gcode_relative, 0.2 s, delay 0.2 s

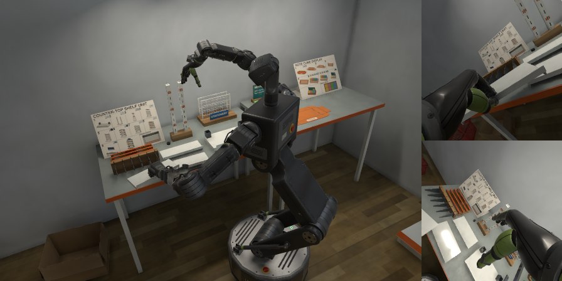R 493 16 1241, 0 0 -100, 100 0 0, 96, tips 15 -12 123, 21 106 124, 4 106 125, -13 107 122, -28 104 102. L 493 361 848, 50 -14 -85, -82 23 -52, 0, tips 15 -34 124, 19 -50 125, 4 -48 125, -13 -49 122, -27 -48 109. Base. Camera -503 1114 1798, 53 -66 -53, -80 -59 -7

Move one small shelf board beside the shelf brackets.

T2 G91 G1 X12.1 Y13.8 Z-4.3 A0.1 B0.0 C-2.9 S0.0
T2 M100 (index) -0.4 -1.6 0.6
T2 M100 (ring) 0.3 1.0 -0.6
